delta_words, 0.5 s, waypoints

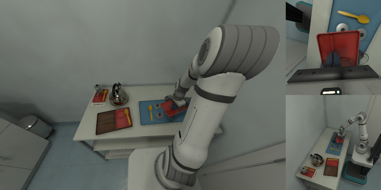R 233 590 428, 0 100 0, -41 0 91, 3. Base. Camera 1571, 0 72 69, 100 0 0

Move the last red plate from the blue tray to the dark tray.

R left 197 near 29 ccw 31 close 3 B500500500
